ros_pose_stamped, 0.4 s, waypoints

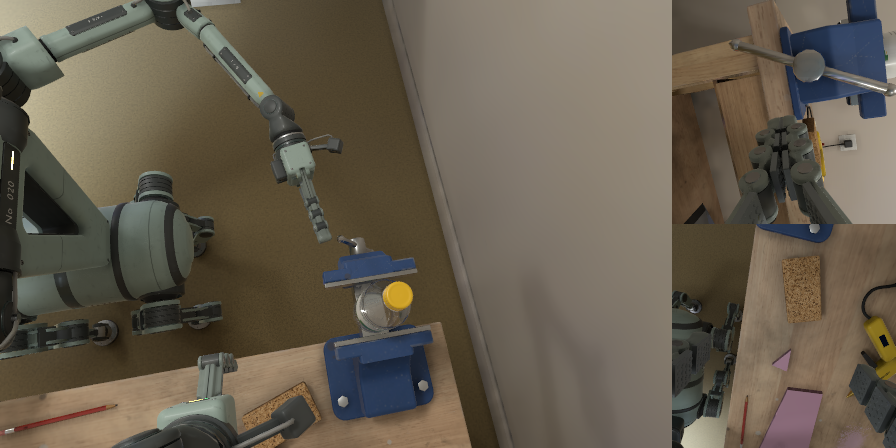R 466 -404 220, 0 0 -100, 0 -100 0, 116. L 617 -139 19, 19 -97 -14, 3 -14 99, 0. Camera 563 -340 725, 11 29 -95, 98 -17 6
right_pose: {position: {x: 0.4662, y: -0.4037, z: 0.2202}, orientation: {x: -1.000, y: 0.000, z: 0.000, w: 0.000}}
right_gripper: {position: 0.1160}
left_pose: {position: {x: 0.6171, y: -0.1389, z: 0.0191}, orientation: {x: 0.752, y: 0.075, z: 0.064, w: 0.652}}
left_gripper: {position: 0.0000}

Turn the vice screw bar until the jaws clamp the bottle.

right_pose: {position: {x: 0.4662, y: -0.4038, z: 0.2201}, orientation: {x: -1.000, y: 0.000, z: 0.000, w: 0.000}}
left_pose: {position: {x: 0.6527, y: -0.1726, z: -0.0039}, orientation: {x: 0.704, y: 0.073, z: 0.070, w: 0.703}}
left_gripper: {position: 0.0004}
